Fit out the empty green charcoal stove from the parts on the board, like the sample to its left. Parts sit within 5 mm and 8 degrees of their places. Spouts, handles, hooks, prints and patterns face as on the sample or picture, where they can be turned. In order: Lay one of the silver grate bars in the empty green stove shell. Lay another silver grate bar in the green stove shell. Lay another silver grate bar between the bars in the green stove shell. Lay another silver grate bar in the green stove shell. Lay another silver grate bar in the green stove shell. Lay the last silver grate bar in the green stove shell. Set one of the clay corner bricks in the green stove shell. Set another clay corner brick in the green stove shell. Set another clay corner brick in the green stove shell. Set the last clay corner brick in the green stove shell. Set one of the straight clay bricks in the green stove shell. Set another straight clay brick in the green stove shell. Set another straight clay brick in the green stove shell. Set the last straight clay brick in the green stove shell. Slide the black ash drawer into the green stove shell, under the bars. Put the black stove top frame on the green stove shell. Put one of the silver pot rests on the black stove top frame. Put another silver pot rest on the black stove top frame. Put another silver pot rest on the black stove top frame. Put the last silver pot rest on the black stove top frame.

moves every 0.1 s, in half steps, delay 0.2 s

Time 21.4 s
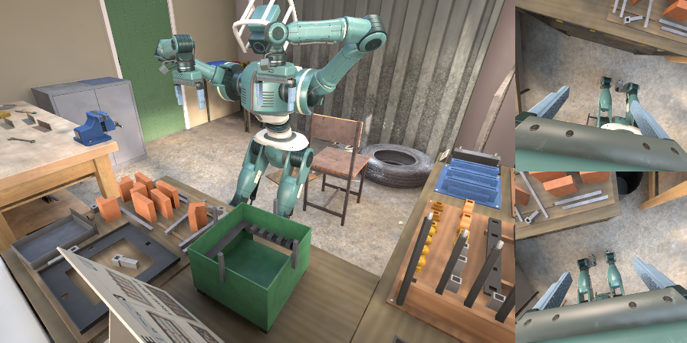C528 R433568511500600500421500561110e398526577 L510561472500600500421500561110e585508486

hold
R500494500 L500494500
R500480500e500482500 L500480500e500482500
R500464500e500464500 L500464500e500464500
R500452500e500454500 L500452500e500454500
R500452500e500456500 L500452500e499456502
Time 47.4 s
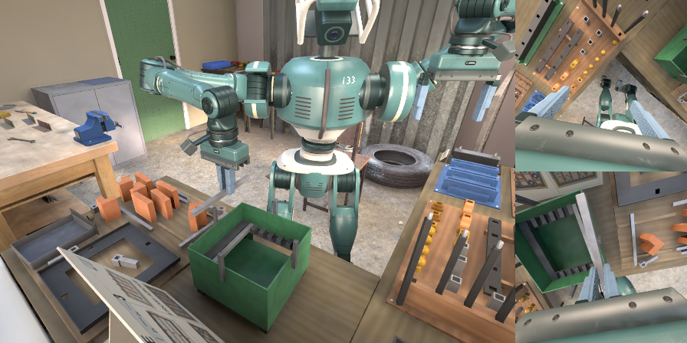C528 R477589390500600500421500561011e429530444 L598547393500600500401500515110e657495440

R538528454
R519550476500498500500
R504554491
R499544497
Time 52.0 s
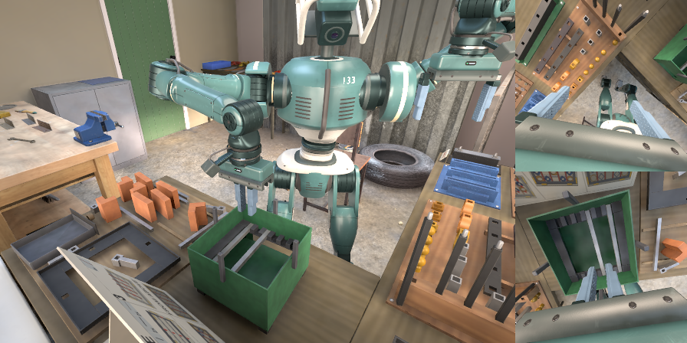C528 R488591375500600500417500556019e438530431 L598547393500600500401500515110e657495440

R412504575507506495500e442516592
R415514574509506495500
R419530570509504495500
R427556562507504495500
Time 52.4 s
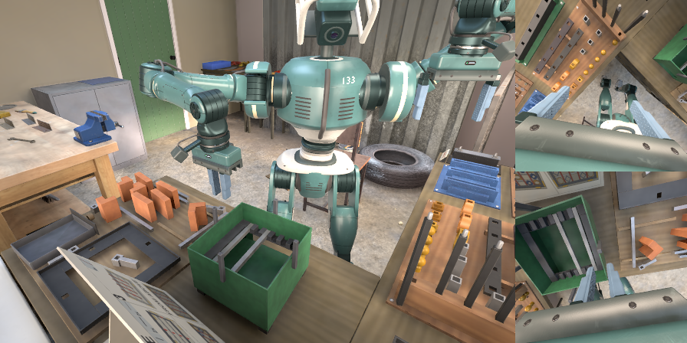C528 R473590388503600504419500559022e426533449 L598547393500600500401500515110e657495440

R439574552506504496500
R454582540505504498500
R468580529503502499500
R480568517
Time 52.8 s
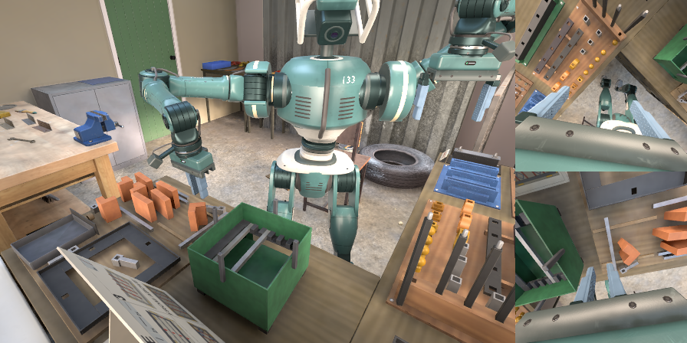C528 R455601403507599509421500562022e418541465 L598547393500600500401500515110e657495440

R489550508500500500500
R496530503
R500518500
hold
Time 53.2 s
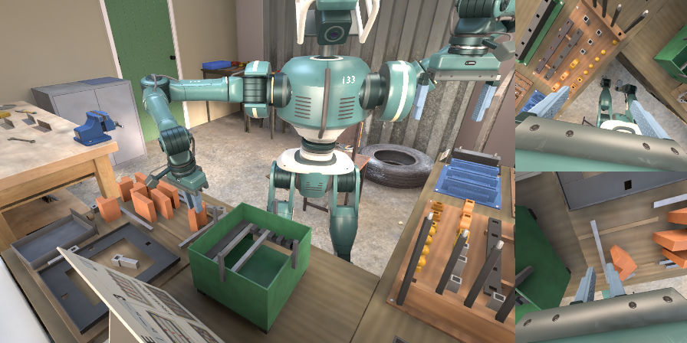C528 R450615407508599510422500562022e417545469 L598547393500600500401500515110e657495440

hold
hold
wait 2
R500510500
R500524500
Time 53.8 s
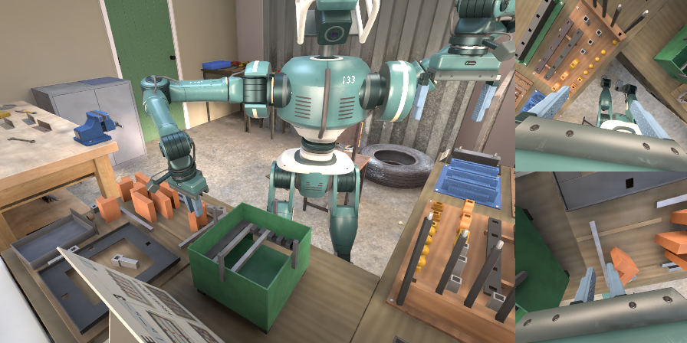C528 R450618407508599510422500562022e417546469 L598547393500600500401500515110e657495440

R500544500
R500558500e505506480
R502562501e505504480
R500558500500500500500
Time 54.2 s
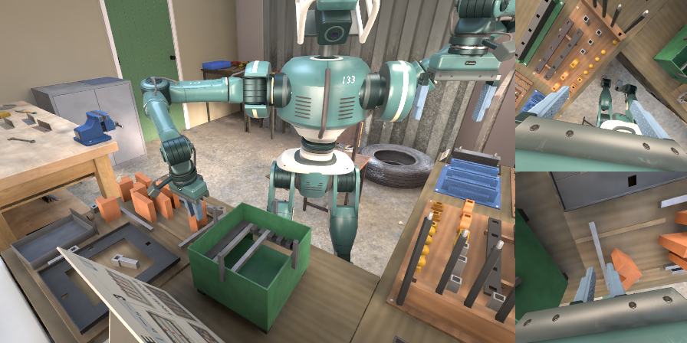C528 R450623407508599510422500563022e418547468 L598547393500600500401500515110e657495440

R500546500
R499532502
R500518500
R500510500
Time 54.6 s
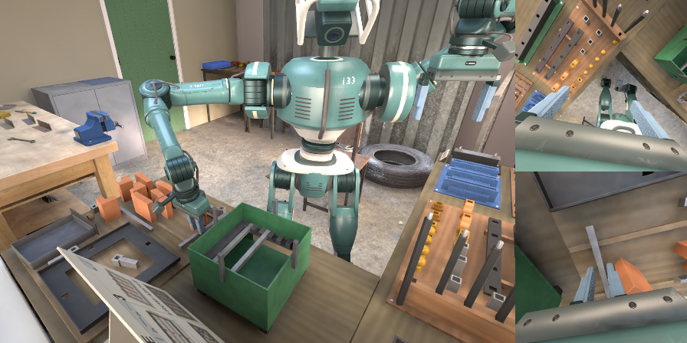C528 R451635407508599511422499562022e419549464 L598547393500600500401500515110e657495440

hold
hold
R500500500500500500479
hold
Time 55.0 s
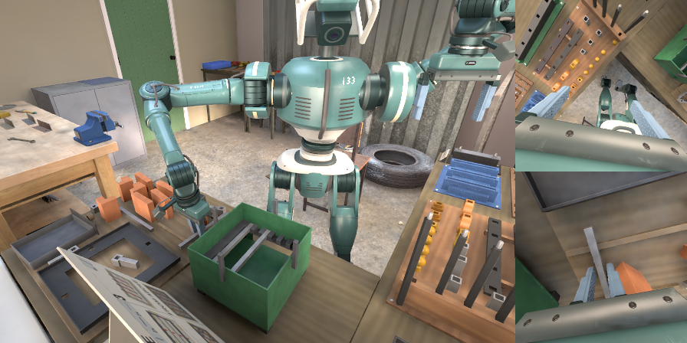C528 R450638407508599511422499562022e419549463 L598547393500600500401500515110e657495440

hold
hold
hold
hold
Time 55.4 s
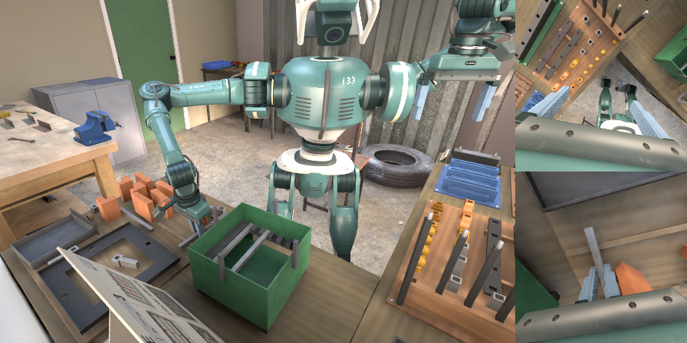C528 R450638407508599511422499562012e419549463 L598547393500600500401500515110e657495440

R500486500
R500466500
R501436498
R502412501
R504396497
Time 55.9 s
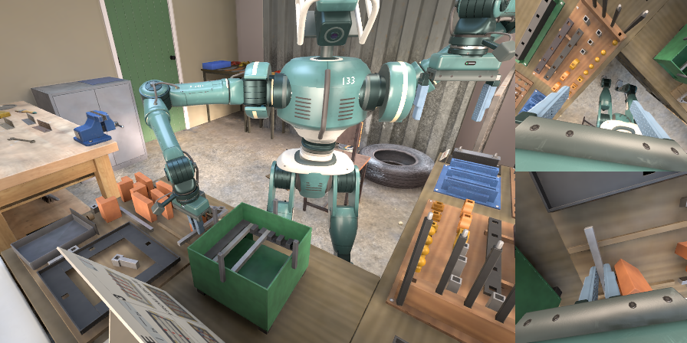C528 R450633407508599510422499562011e418549464 L598547393500600500401500515110e657495440

R505392494
R513396482e504468493
R523400467500498500500e510466467
R535408451500496500500e517462448
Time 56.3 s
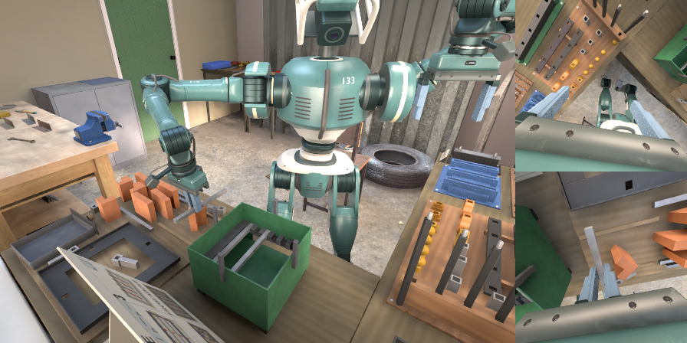C528 R451611406508599510422500563011e418545469 L598547393500600500401500515110e657495440

R543422443502496501500
R552440430500496500500
R559460420500496500500
R564482415500494500500
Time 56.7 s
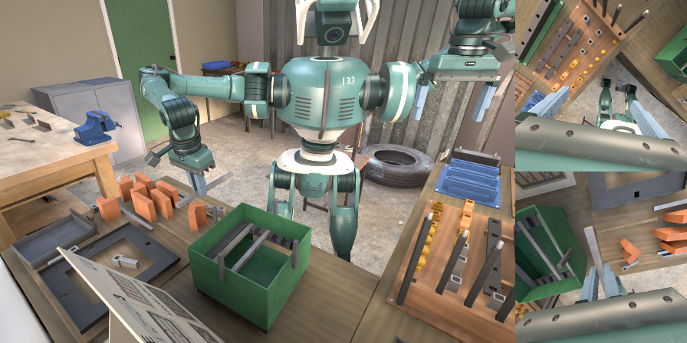C528 R459593396507599511420499560011e421537459 L598547393500600500401500515110e657495440

R565496414500494500500
R560502418498494499500
R553508428498496499500
R537530451498496499500
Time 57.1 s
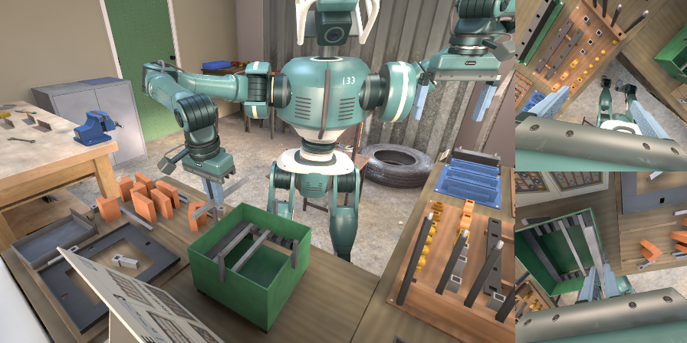C528 R473589378507599512418499557011e431533440 L598547393500600500401500515110e657495440

R520550472e523512471
R505554489e510514485
R501544498
R499530502
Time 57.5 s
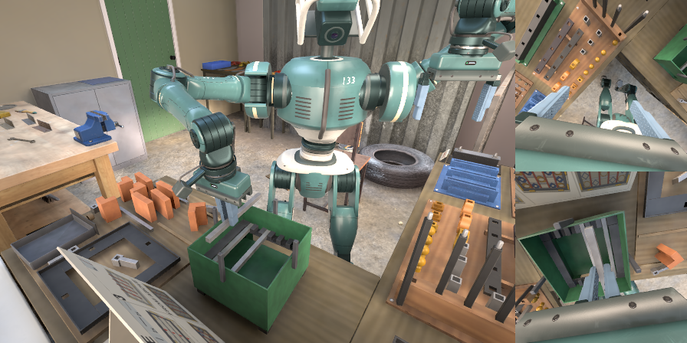C528 R480596368507599511417500555011e440534429 L598547393500600500401500515110e657495440

R498514499
R500504500
hold
hold
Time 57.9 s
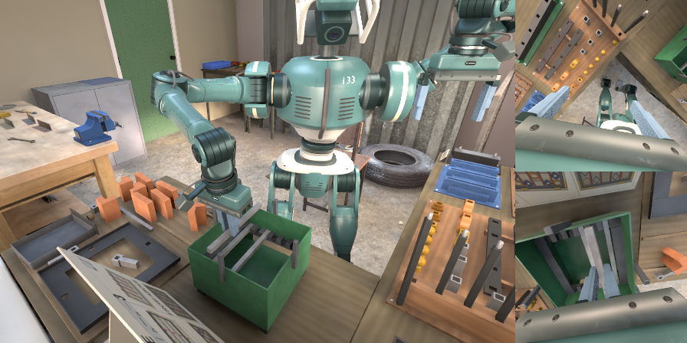C528 R480602368507599511417500555011e440537428 L598547393500600500401500515110e657495440

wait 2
R499510502
R501524503
R501544503
R502556501
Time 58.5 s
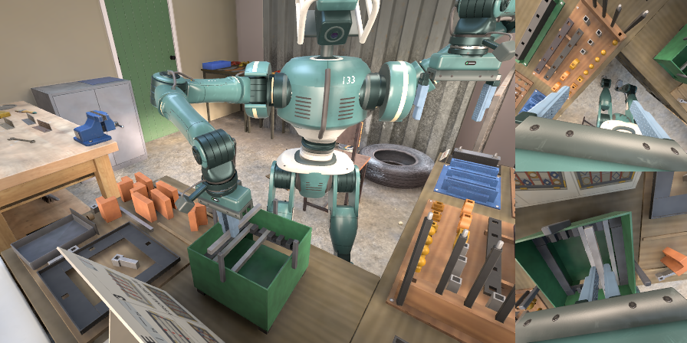C528 R480604369507599511417500555011e440537428 L598547393500600500401500515110e657495440

R500554500
R500540500
R500524500500498500500
R500512500
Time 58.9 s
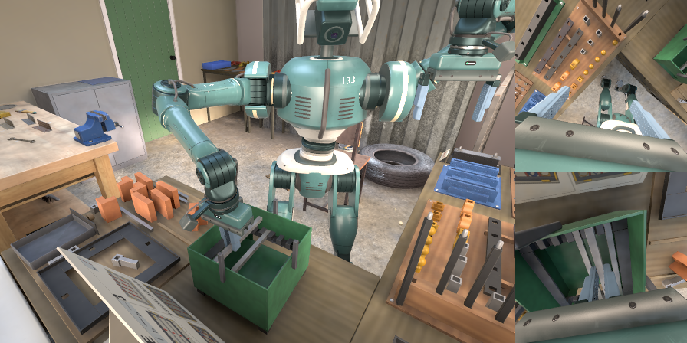C528 R480615368507599511417500555011e440542427 L598547393500600500401500515110e657495440

R500504500
hold
hold
hold
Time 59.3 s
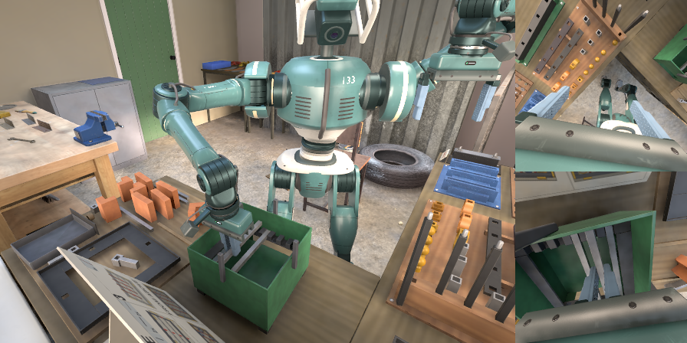C528 R480617368507599511416500555011e441544426 L598547393500600500401500515110e657495440

hold
R500504500
R500512500
R500518500
R500520500
R500516500
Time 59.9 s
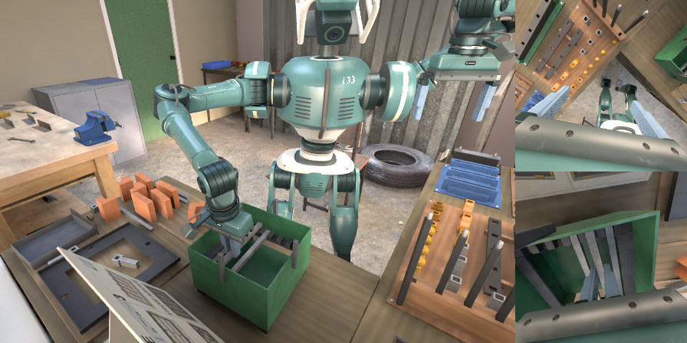C528 R480619368507599511416500555011e441545426 L598547393500600500401500515110e657495440

R500510500500502500510
R500504500500502500506
hold
hold
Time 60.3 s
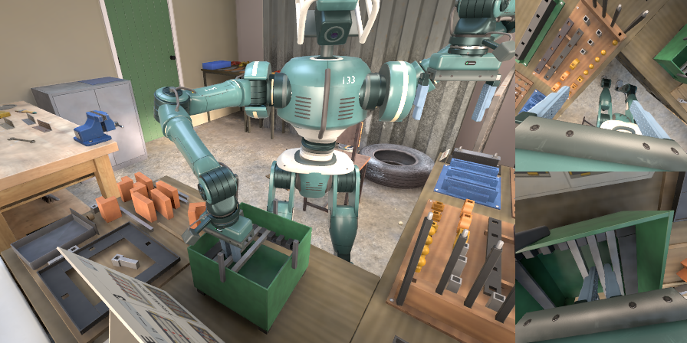C528 R480622368507599511417500555018e441546426 L598547393500600500401500515110e657495440

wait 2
R500484500
R500466500
R500434500
R500410500e495456511
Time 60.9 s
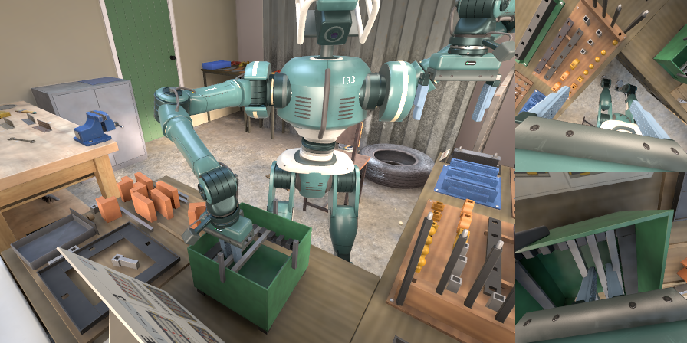C528 R480621368507599511417500555017e441546426 L598547393500600500401500515110e657495440

R500394500e498450508
R499396502e499452511
R492414512500506500500
R482440527502512501500
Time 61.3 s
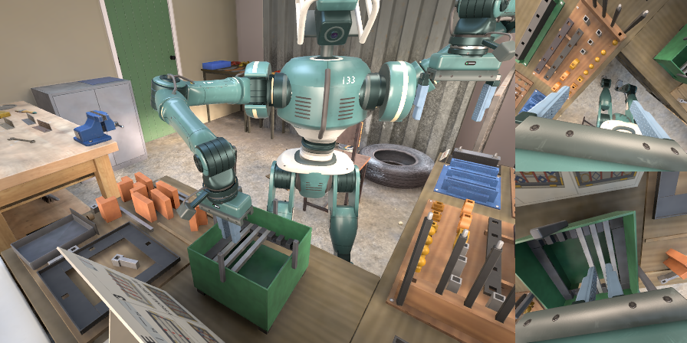C528 R480604369507599511417500555017e440538428 L598547393500600500401500515110e657495440

R466466550499522502500
R454488571499532502500
R446500583499538502500
R445502585499540502500
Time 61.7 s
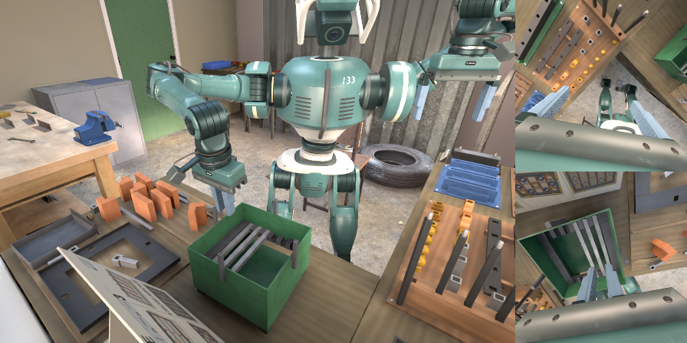C528 R476590374507599510422500562017e435532434 L598547393500600500401500515110e657495440

R445502585498540504500
R445504585498538504500
R445510585499538502500
R444516586499540502500
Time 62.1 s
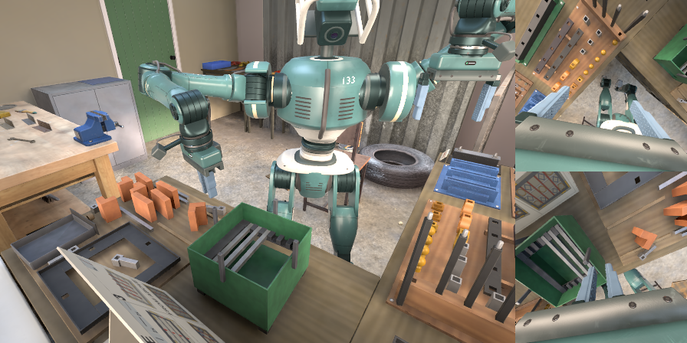C528 R465590392508600506443500582017e423535454 L598547393500600500401500515110e657495440

R445522585501540503500
R445524585500538504500
R443526585500538504500
R443526585501540503500
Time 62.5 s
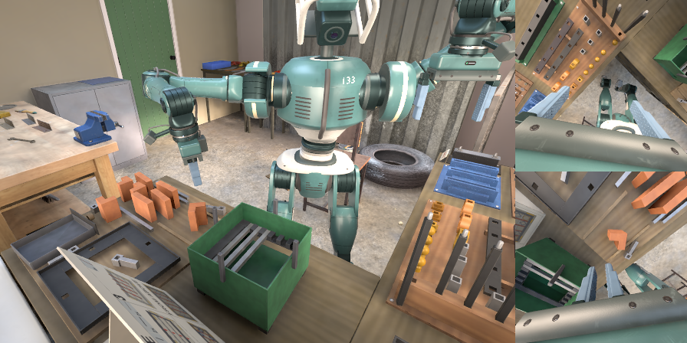C528 R453594410507600502469500595017e417543477 L598547393500600500401500515110e657495440

R444526586501540503500e522560609
R445526585500538504500
R446526583500538504500
R443526585503538504500
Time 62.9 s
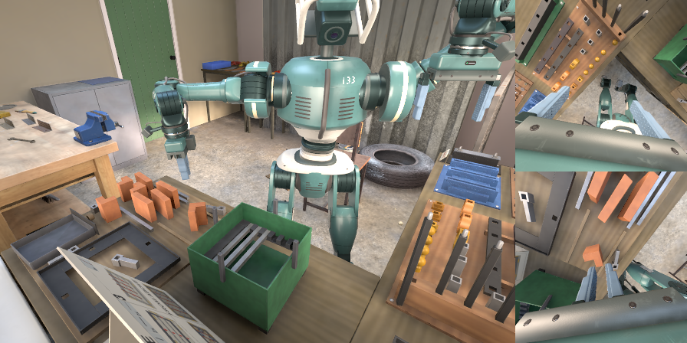C528 R440599429505600500498500600017e419555501 L598547393500600500401500515110e657495440

R443526585503540504500e551524592
R444526586501540503500e554502589
R444524586503538504500e554492580
R442526587503538504500e555494569
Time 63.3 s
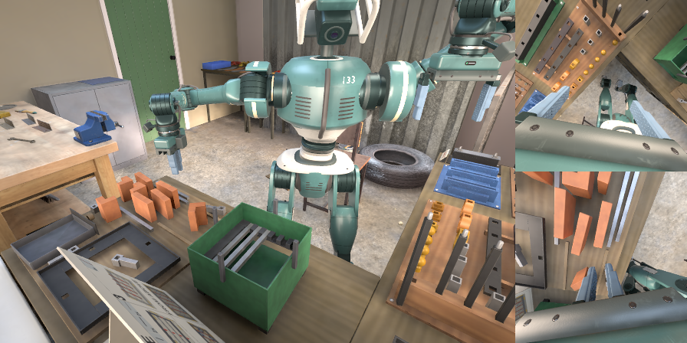C528 R429605447503600499526500596017e429564522 L598547393500600500401500515110e657495440

R444530582503538504500e552502557
R450538576503536504500e547506545
R466554552501524503500e533510527
R482570531501512503500e522512515
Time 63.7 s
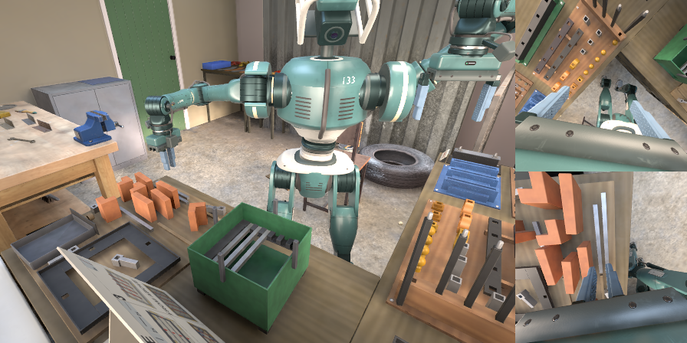C528 R417611465501600500553500585017e440563537 L598547393500600500401500515110e657495440

R493566510e510510507
R499552502500502500500e501508498
R501532498
R500516500
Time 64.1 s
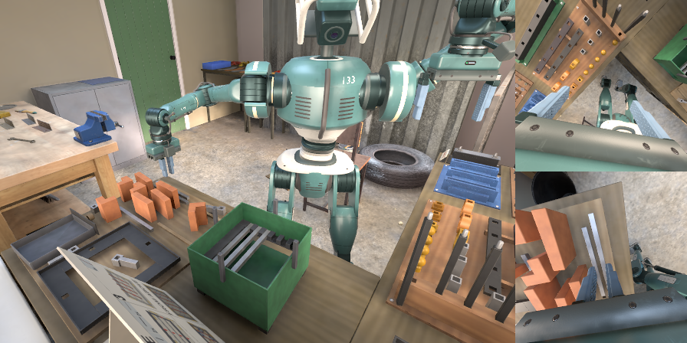C528 R412624473500600500562500578017e445565541 L598547393500600500401500515110e657495440

hold
hold
hold
hold
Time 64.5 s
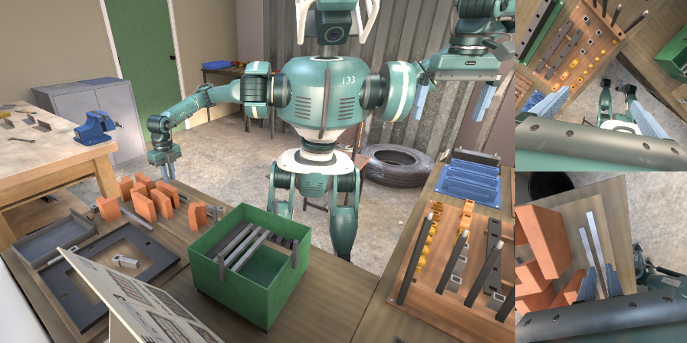C528 R412629473500600500563500578017e445566540 L598547393500600500401500515110e657495440

hold
R500512500500500500483
R501526503e497490501
R501534503e492482498
R501536503e491486496
R500528500
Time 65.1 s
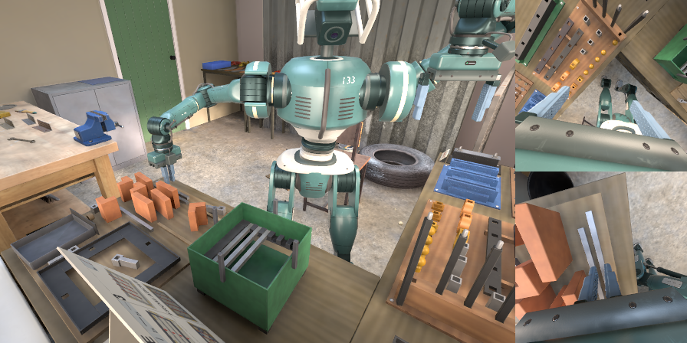C528 R412631473500600500563500578009e445565540 L598547393500600500401500515110e657495440

R500518500
R500512500
R502510501
R506506505
